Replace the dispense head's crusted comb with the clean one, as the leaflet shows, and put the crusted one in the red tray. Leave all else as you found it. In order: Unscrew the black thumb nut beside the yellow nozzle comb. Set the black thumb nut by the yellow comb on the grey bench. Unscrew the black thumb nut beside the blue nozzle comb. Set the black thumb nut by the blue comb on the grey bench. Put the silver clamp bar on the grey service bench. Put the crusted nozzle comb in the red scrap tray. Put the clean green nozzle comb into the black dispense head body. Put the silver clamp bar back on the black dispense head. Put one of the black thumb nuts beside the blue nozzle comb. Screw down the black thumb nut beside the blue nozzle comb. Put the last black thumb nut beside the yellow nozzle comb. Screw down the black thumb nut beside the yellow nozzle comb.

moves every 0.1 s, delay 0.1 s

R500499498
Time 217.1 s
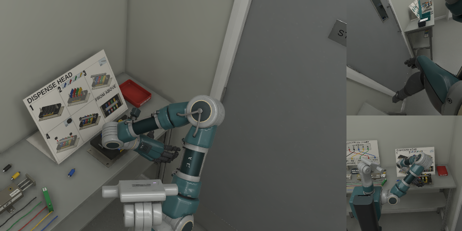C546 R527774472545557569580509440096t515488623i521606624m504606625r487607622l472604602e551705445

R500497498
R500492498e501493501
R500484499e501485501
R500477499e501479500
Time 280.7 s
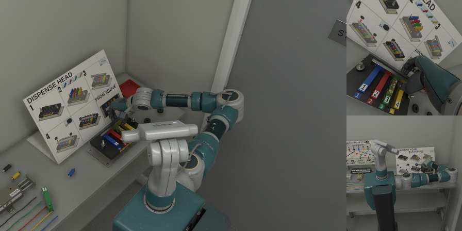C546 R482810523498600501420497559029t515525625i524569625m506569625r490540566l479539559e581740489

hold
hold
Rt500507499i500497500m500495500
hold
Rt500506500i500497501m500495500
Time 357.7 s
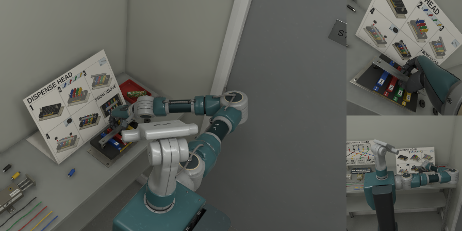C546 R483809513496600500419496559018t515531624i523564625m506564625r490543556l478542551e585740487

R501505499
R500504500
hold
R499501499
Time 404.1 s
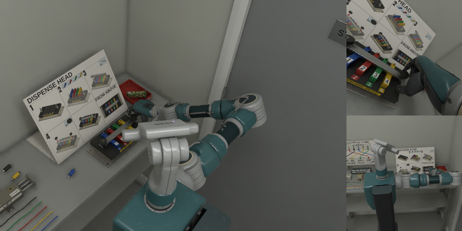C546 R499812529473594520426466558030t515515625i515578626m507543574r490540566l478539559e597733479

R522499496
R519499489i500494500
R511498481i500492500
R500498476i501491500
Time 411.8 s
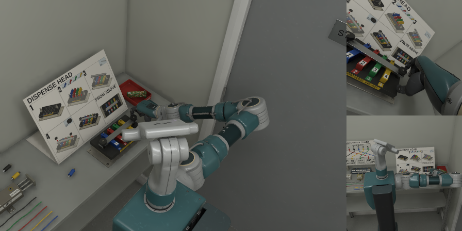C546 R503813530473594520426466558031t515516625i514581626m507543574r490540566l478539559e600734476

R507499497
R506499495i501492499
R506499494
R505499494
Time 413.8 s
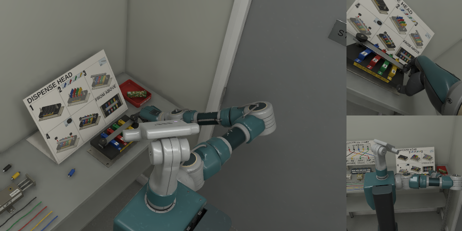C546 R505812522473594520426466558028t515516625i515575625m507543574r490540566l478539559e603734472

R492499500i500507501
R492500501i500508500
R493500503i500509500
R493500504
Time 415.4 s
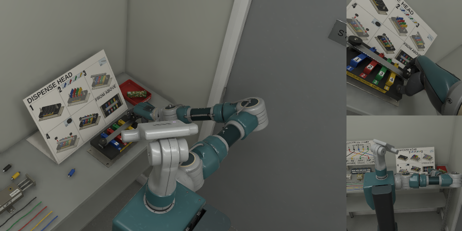C546 R499812526472594519425466557030t515516625i516580626m507543574r490540566l478539559e599735477

R510500508
R508499502i498494500
R508498499i499492500
R506498497i501493500
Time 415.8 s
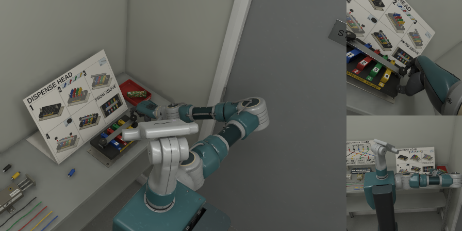C546 R503813530473594520426466558032t515516625i513582625m507543574r490540566l478539559e600734476

R506499497i501492500
R507499496i502490500
R508499495i502489499
R507499493i502488499
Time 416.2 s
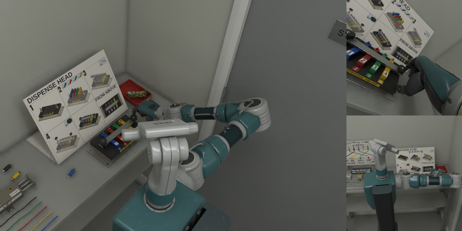C546 R505813530473594520426466558032t515516625i513584626m507543574r490540566l478539559e601734475

R504499491i503488499
R502499490
R500499490
R499499491i502499500
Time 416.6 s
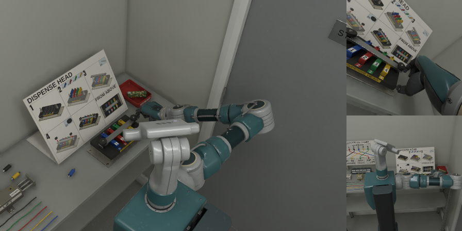C546 R507813527473594520426466559026t515516625i515571624m507543574r490540566l478539559e603734473

R498499492i501502501
R497500493i501504501
R497500494i500505501
R496500494i500507501
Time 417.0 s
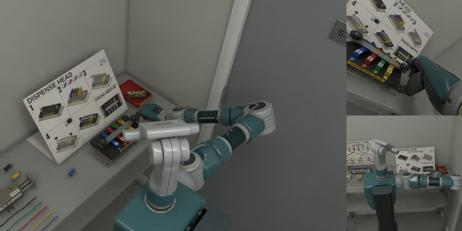C546 R507812525473594520426466558025t515516625i516570625m507543574r490540566l478539559e604734472

R494499494i499508501
R493499495i499508501
Ri499509500
Ri500511500
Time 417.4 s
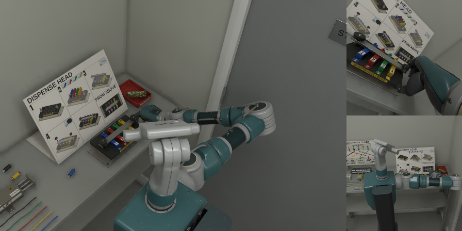C546 R506812523473594520426466559026t515516625i515571625m507543574r490540566l478539559e604734472

Ri500512500
Ri500513501
R496498499i500514501
R501494495i500515501
R507487492i500515500
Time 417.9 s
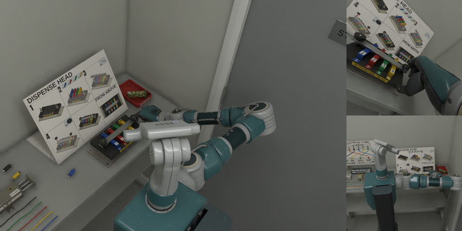C546 R506812522473594520426466558028t515516625i515575625m507543574r490540566l478539559e604734472

R509472490i500513500
R509459489
R510453482i500494500
R511454477i500491500
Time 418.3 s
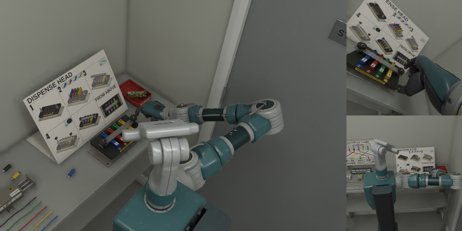C546 R510797517473594520426466558034t515516625i515586625m507544574r490540566l478539559e608722464

R511459475i500492500
R510466479i500496500
R507476485
R504484490500499500500
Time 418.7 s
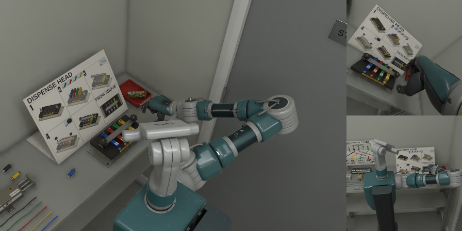C546 R514783509473594520426466558030t515516625i515578625m507543574r490540566l478539559e611707453

R501492495
hold
R499500499
hold
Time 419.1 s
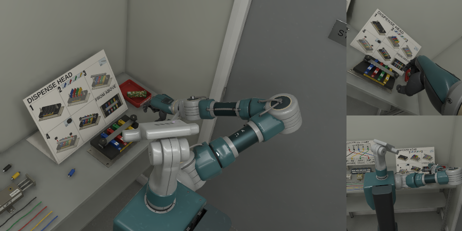C546 R515781508472594520426466558029t515516625i515578625m507544574r490540566l478539559e611705451

hold
hold
hold
R499500500
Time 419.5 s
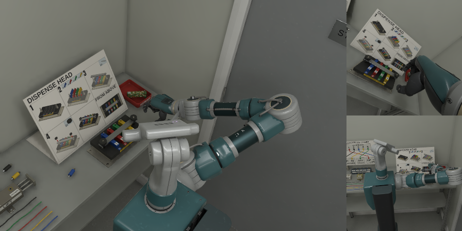C546 R515781508472594520426466558029t515516625i515578625m507544574r490540566l478539559e611705451

hold
hold
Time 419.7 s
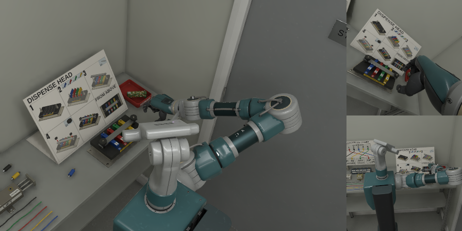C546 R515781508472594520426466558029t515516625i515578625m507544574r490540566l478539559e611705451

R500500499
hold
hold
hold
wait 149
done
